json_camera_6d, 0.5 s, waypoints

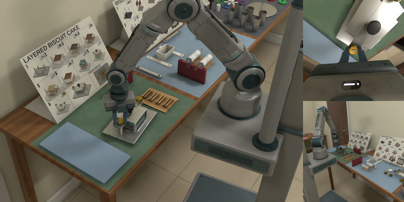R -120 75 1613, -1 77 64, 97 -15 20, 26. Base. Camera 1982, 1 -77 -64
{"arm": {"position": [-0.120, 0.075, 1.613], "rotation": [-0.246, -0.621, 0.745, 0.969, -0.149, 0.196], "gripper": 0.026}, "base": [0.000, 0.000, 0.000]}

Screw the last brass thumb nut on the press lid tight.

{"arm": {"position": [-0.119, 0.075, 1.614], "rotation": [0.729, -0.434, 0.530, 0.685, 0.473, -0.554], "gripper": 0.010}, "base": [0.000, 0.000, 0.000]}
